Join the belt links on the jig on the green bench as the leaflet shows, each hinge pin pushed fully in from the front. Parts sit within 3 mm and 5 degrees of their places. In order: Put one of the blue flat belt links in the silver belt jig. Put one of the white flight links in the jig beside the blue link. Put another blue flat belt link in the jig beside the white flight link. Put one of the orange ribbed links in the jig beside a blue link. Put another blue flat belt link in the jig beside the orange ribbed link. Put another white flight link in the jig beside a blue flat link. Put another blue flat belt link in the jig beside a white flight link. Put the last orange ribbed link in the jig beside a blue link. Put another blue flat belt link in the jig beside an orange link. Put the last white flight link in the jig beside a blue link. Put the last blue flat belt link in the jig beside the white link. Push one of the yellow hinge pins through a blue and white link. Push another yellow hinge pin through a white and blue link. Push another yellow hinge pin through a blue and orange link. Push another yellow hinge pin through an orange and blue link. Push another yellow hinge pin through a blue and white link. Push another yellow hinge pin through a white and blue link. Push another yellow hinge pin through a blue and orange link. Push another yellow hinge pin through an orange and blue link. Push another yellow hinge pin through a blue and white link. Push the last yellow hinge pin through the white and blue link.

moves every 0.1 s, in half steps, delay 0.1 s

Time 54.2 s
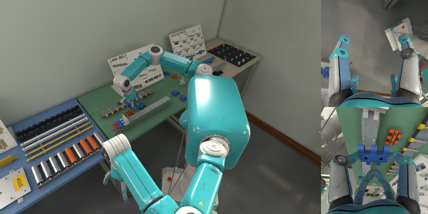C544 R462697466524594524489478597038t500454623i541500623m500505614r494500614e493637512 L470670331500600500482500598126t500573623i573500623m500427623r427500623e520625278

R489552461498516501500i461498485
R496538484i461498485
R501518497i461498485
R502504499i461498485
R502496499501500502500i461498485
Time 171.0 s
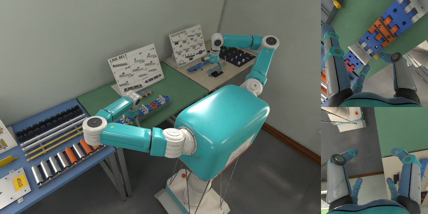C544 R588670525500600500526500597096t500445623i555500623m500554623r445500623e658617510 L458708444484597517574500568032t500520623i595500610m500475625r404500608e438645369

L443442554m500504499
L432466571498502499500
L430486581
L430508586
L435526584500500500500
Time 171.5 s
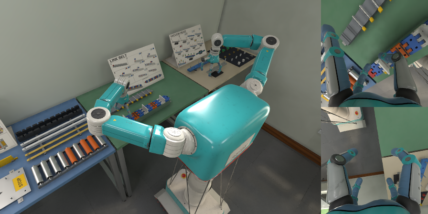C544 R588670525501600500526500597096t500445623i555500623m500554623r445500623e658616510 L442698462486598516574500567028t500521623i595500610m500480624r404500608e440641378

L444550577
L456568564500500500500
L473578543
L488574523
L496554509
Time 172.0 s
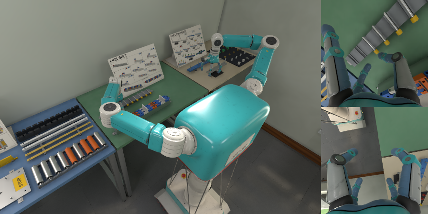C544 R588670525500600500526500597096t500445623i555500623m500554623r445500623e658616510 L430714478487598515574500567028t500521623i595500610m500480624r404500608e446652397

L501530503
hold
hold
L501498498500502500500
L501498498
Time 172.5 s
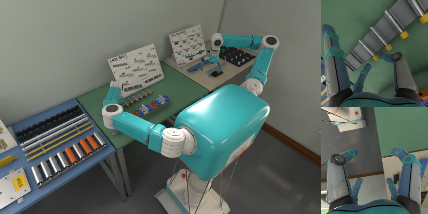C544 R588670525501600500526500597096t500445623i555500623m500554623r445500623e658616510 L430720479486598516574500567028t500521623i595500610m500480624r404500608e448656400

L501498498500500500500
L503498499
L503504497
L506512496
L503520497
L503520499t500496500i501500499m500506499
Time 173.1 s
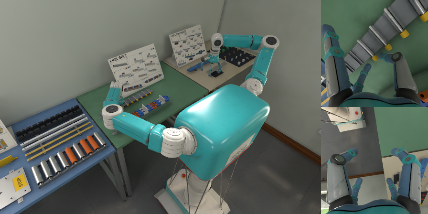C544 R588670525501600500526500597096t500445623i555500623m500554623r445500623e658616510 L430722479486598515575500567028t500521623i595500610m500480624r404500608e448657399

L500512500
Lt500496500m500505500
Lt500496500m500505500
Lt500496500m500504500
Lt500496500i502500498m500505500
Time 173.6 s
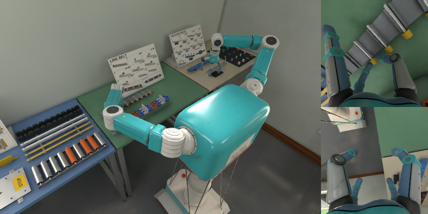C544 R588670525501600500526500597096t500445623i555500623m500554623r445500623e658616510 L430726479486598515575500567018t500516623i594500610m500485623r404500608e448659400

Lt500496500m500505500
Lt500496500m500505500
Lt500498499m500504498
Lt500493496i500500499m500512493r503500503
Lt500488493i497500502m500519488r505500504
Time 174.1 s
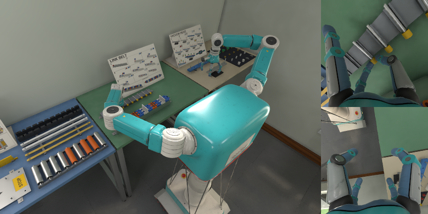C544 R588670525501600500526500597096t500445623i555500623m500554623r445500623e658616510 L430725479486598515575500567010t500512624i594500610m500489624r404500608e448659400

Lt500487492i495500504m500519487r505500504
Li495500503m500519488r505500504
L500492500t500487493i497500502r505500504
L501478498i498500501r505500504
L503456499r506500504
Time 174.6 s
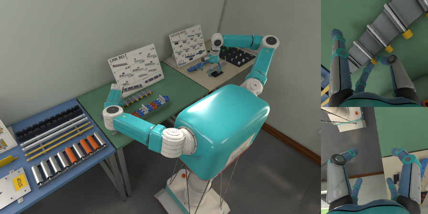C544 R588670525501600500526500597096t500445623i555500623m500554623r445500623e658616510 L430725479486598515575500567007t500511622i585500618m500491623r410500614e448659400

L506428496r506500504
L509406493
L515406485i503500498r505500503
L524420479
L535448469
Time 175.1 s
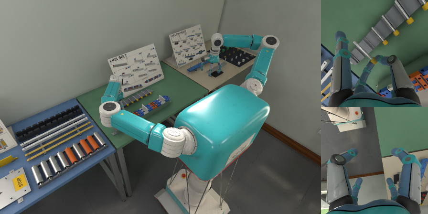C544 R588670525501600500526500597096t500445623i555500623m500554623r445500623e658616510 L432707477486598516575500567008t500511623i581500620m500491623r417500619e446649396

L545474458
L562492444500500500500
L576498432e482484445
L583498424e484480444
L585498425500500500500
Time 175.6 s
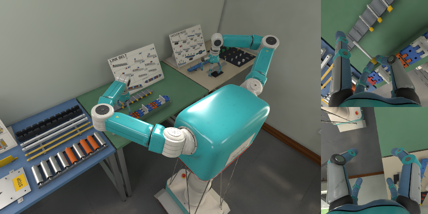C544 R588670525501600499526500597096t500445623i555500623m500554623r445500623e658616510 L446700465486598516575500567007t500511623i581500620m500491623r420500620e441643385

L585498425
L584498427
L575498434
L564504444
L547524459
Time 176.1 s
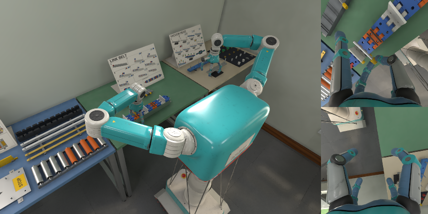C544 R588670524501600500526500597096t500445623i555500623m500554623r445500623e658617510 L467700446485598516575500566007t500511623i582500620m500491623r420500620e439640374

L532546470
L521564481
L514568488
L507550494
L503528497
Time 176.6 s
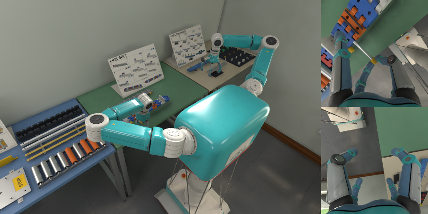C544 R588670525501600500526500597096t500445623i555500623m500554623r445500623e658617510 L475713439486598516575500567007t500511623i582500620m500491623r420500620e439647374

hold
hold
hold
L497496501503502499500
L494496504503504499500
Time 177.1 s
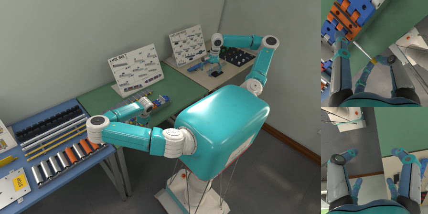C544 R588670525501600500526500597096t500445623i555500623m500554623r445500623e658617510 L476717439486598516575500566007t500511623i582500619m500491623r420500620e439650375

L492498508
L492498510500502500500
hold
hold
hold
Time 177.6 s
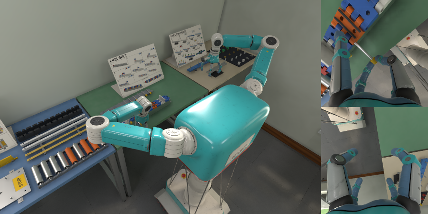C544 R588670525501600500526500597096t500445623i555500623m500554623r445500623e658617510 L474717440487598517576499565007t500511623i582500619m500491623r420500620e438650374

L493498506e502494505
L488498514
L483498521
L480498522
L477498523
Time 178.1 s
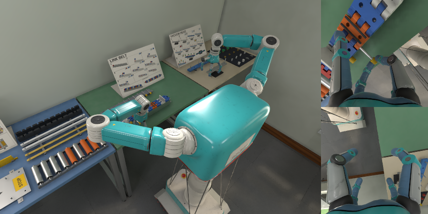C544 R588670525501600500526500596096t500445623i555500623m500554623r445500623e658616510 L471717444487598517576499565007t500511623i582500619m500491623r420500620e439649375

L479498524
L479498524t500486492m500518489r501500500
L481496520t500490494m500514492
L488498512t500496498i501500500m500505498
L496498505t500501500m500499500r499500500
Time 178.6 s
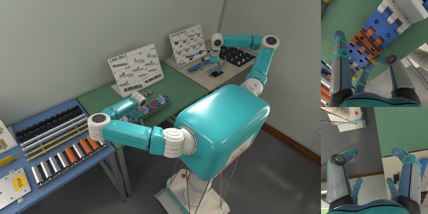C544 R588670525501600500526500597096t500445623i555500623m500554623r445500623e658616510 L465717450487598517576499565008t500511623i583500619m500490623r421500620e439649377

Lt500502500m500498500
Lt500504500m500497499
Lt500504500i499500501m500496500
Lt500507500i506500496m500491500r493500495
Li508500494m500490500r489500492
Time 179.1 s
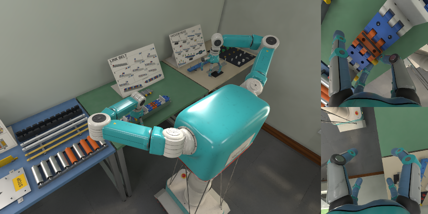C544 R588670525501600500526500597096t500445623i555500623m500554623r445500623e658616510 L465717450487598517576499565016t500516623i583500619m500487623r420500620e439650378

Lt500503500i506500495m500490500r488500492
Li506500495m500491501r490500492
Li507500494r493500495
L502498494i507500495
L506496490m500494502
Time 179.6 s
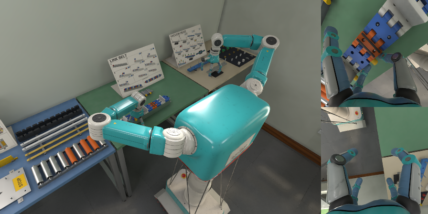C544 R588670525500600500526500597096t500445623i555500623m500554623r445500623e658616510 L465717450486598517576499565027t500520623i593500611m500479622r405500610e439649378

L506486490r499500499
L502474494
L494460508m500499501
L481450525m500504500
L466452545
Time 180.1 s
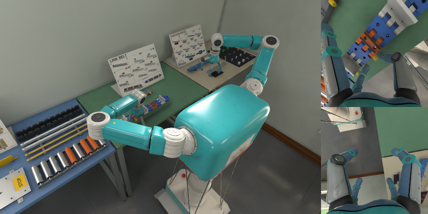C544 R588670524501600500526500597096t500445623i555500623m500554623r445500623e658616510 L465711450487598517576499565032t500520623i596500609m500475624r404500609e439647377

L452460564500498500500m500504499
L443474576
L438484581497498501500
L438492581m500501500
L439496579
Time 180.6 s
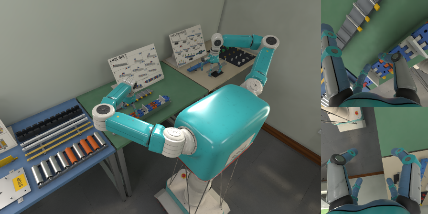C544 R588670525501600500526500597096t500445623i555500623m500554623r445500623e658616510 L451704469487598515575500566028t500520623i596500609m500479623r404500608e442645388

L446498567502498501500
L458502554
L469518539
L480542527
L487560516
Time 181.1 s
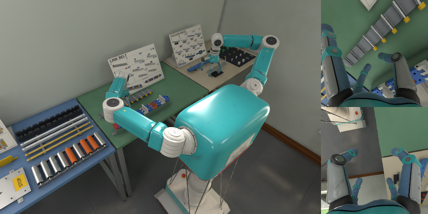C544 R588670525500600500526500597096t500445623i555500623m500554623r445500623e658616510 L439707484487598516575500567027t500520623i596500609m500480623r404500608e449649402

L492564508
L497550503
L500530500
L501510498
hold
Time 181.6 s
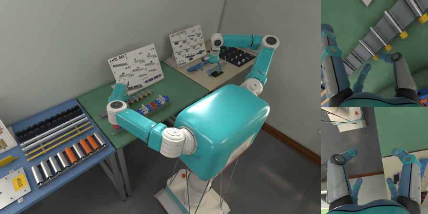C544 R588670525501600500526500597096t500445623i555500623m500554623r445500623e658616510 L438720486486598516575500567027t500520623i596500609m500480623r404500608e452656406

L501498498
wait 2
L503502499
L505510498
L503518497
L503522497t500499500m500501500
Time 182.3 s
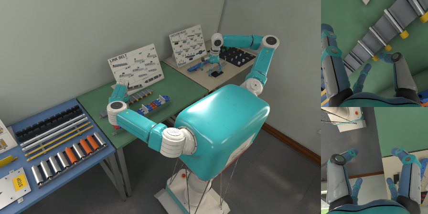C544 R588670525501600500526500597096t500445623i555500623m500554623r445500623e658616510 L438722486486598516575500567027t500520623i596500609m500480623r404500608e452657406

L501516498t500495500m500505500
L500506500
Lt500495500m500505500
Lt500495500m500505500
Lt500495500m500505500
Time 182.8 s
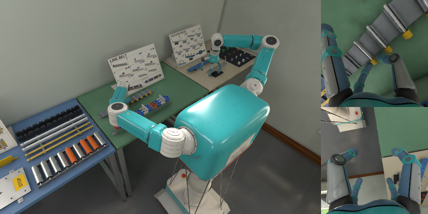C544 R588670525501600500526500597096t500445623i555500623m500554623r445500623e658616510 L438726486486598516575500567018t500515623i596500609m500484623r404500608e452659406

Lt500495500m500505500
Lt500495500m500506500
Lt500497498m500505497
Lt500493495i497500502m500513492r504500503
Lt500488492i495500504m500519487r505500504
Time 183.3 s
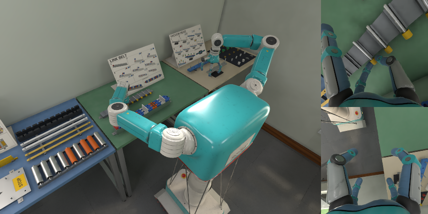C544 R588670525501600500526500597096t500445623i555500623m500554623r445500623e658616510 L438726486486598516575500567010t500511624i596500609m500488624r404500608e452659406

Lt500487492i495500504m500519488r505500504
Li495500504m500518489r505500504
Li495500504r505500504
L500486500i494500504r506500504
L501470498i494500504r506500504
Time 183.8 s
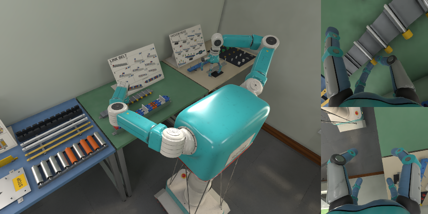C544 R588670525501600500526500597096t500445623i555500623m500554623r445500623e658616510 L438726486486598516575500567008t500510623i590500614m500490622r410500614e452659406

L504444495i494500504r506500504
L508422492i494500503r506500503
L516408487i494500503r506500503
L526402478i495500503r506500503
L536412465t500487492i495500503r505500502
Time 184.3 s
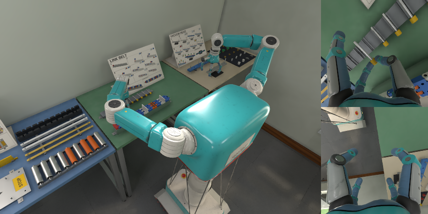C544 R588670525501600500526500597096t500445623i555500623m500554623r445500623e658616510 L440710485486598516575500567008t500510623i580500619m500490622r419500619e450651403

L546428456
L559456447e482464460
L566480439i499500500r501500501
L573494433
L577498430
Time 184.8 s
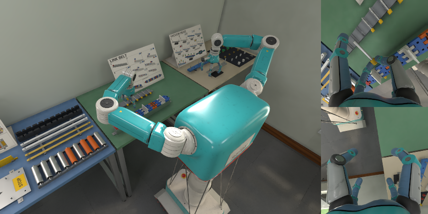C544 R588670525501600499526500597096t500445623i555500623m500554623r445500623e658616510 L453695473486598516575500567007t500510622i576500622m500490622r424500621e445640392

L577498428500500500500
L577498428
L573508433
L566526441
L553550451
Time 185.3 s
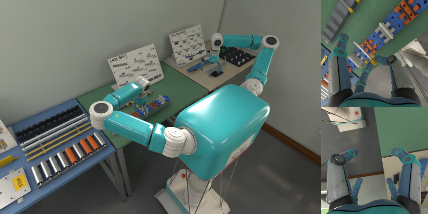C544 R588670524501600500526500597096t500445623i555500623m500554623r445500623e658616510 L473696454485598517575500567007t500510622i576500622m500490622r425500622e442638384

L545572460
L530576474e500538511
L518568484
L508546492
L503526497
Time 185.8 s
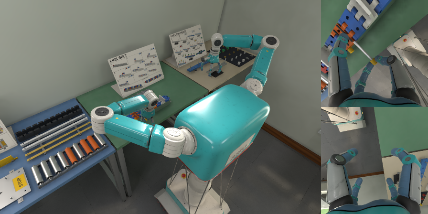C544 R588670525501600500526500597096t500445623i555500623m500554623r445500623e658616510 L483713445485598516575500567007t500510622i576500622m500490622r425500622e441647385

L501510498
hold
hold
L498496504
L494496508
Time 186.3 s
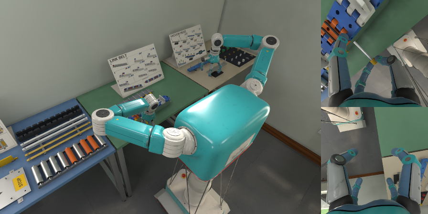C544 R588670525501600500526500597096t500445623i555500623m500554623r445500623e658616510 L483717445486598516575500567007t500510622i576500622m500490622r425500622e441649385

L494496510
L494496510
L495496507
hold
hold
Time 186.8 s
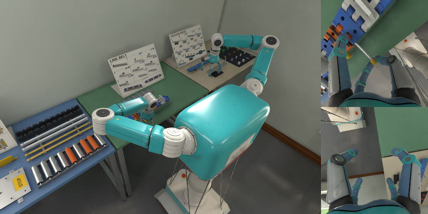C544 R588670525501600500526500597096t500445623i555500623m500554623r445500623e658616510 L481717447486598516575500567007t500510622i576500622m500490622r425500622e441649385

L494498504
L486498512
L481498520
L481498525
L479498524
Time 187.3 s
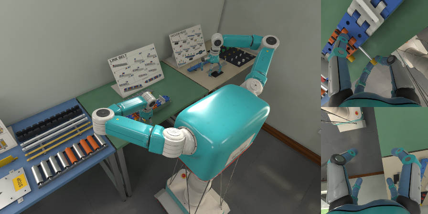C544 R588670525501600500526500597096t500445623i555500623m500554623r445500623e658616510 L479717450486598516575500567007t500510622i576500622m500490622r425500622e441649386

L479498524
L480496522i499500500m500517490
L481496520t500490494m500513493
L488498512t500497498i501500500m500505498
L496498505t500501500i501500500m500499500
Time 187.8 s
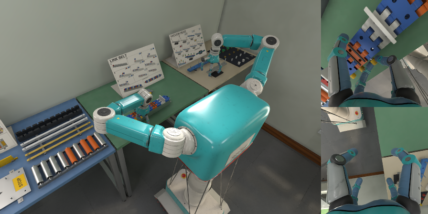C544 R588670525501600500526500597096t500445623i555500623m500554623r445500623e658616510 L473717456486598516575500567008t500510622i575500622m500489623r425500622e442650387

Lt500502500m500498500
Lt500503500m500497499
Lt500504500m500496500
Lt500508500i510500495m500492500r490500495
Lt500509501i513500493m500491501r486500492
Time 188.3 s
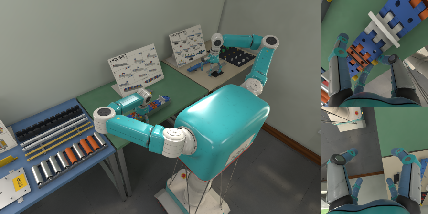C544 R588670525501600500526500597096t500445623i555500623m500554623r445500623e658616510 L472717457486598516575500567014t500513622i576500622m500486622r425500622e442650388

Lt500508501i515500490m500492501r486500492
Lt500506501i510500492m500494501r489500492
Li506500495r492500493
Lt500502500i506500495r496500496
Lr494500495
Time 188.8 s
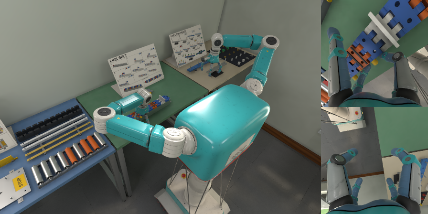C544 R588670525500600500526500597096t500445623i555500623m500554623r445500623e658616510 L473717457486598516575500567031t500523623i590500614m500479623r409500613e442650388

Lt500499500i506500495
L502498496i503500497
L506496492t500498500i502500498r498500498
L508490490t500498500
L507478494t500498500
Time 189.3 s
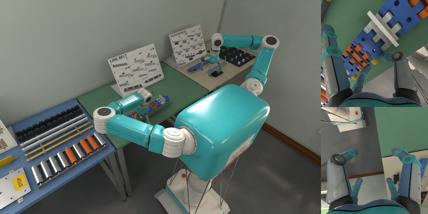C544 R588670525501600500526500597096t500445623i555500623m500554623r445500623e658616510 L473717456486598516575500567031t500523623i595500609m500479623r404500608e442650388

L497464503m500500501
L485452515t500499500m500503500
L469446533
L452450554
L440462571
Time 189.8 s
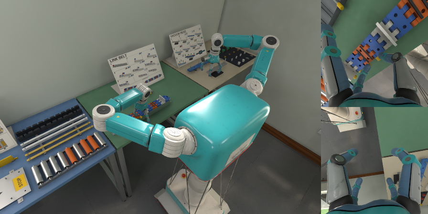C544 R588670525501600500526500597096t500445623i555500623m500554623r445500623e658616510 L470708459486598516575500567029t500520623i596500609m500478624r404500608e442645388

L434478581
L433494583
L436508582
L442522578
L453540571
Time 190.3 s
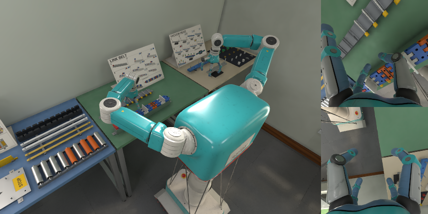C544 R588670525501600500526500597096t500445623i555500623m500554623r445500623e658616510 L453704480486598516575500567028t500520623i596500609m500479623r404500608e448646400

L466556555500500500500
L484564532
L496558516
L500538504501500503500
L502516501
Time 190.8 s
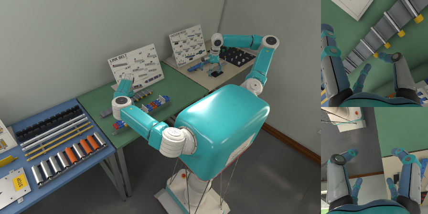C544 R588670525501600500526500597096t500445623i555500623m500554623r445500623e658616510 L446718493487598515575500567028t500520623i596500609m500479623r404500608e457655412

L503504499
L501500498
hold
hold
L502504496
